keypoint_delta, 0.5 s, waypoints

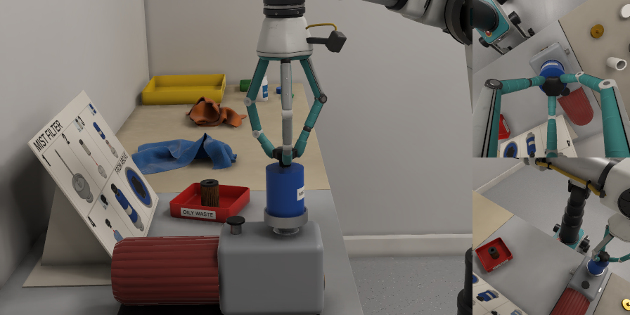R 65 314 1034, 0 100 0, -88 0 -47, 30, tips 0 -18 199, 20 12 199, -18 12 199. Camera 577, -1 30 96, 100 3 0

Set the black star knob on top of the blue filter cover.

R500501496483499456516500545t500512497i477490492m522490493
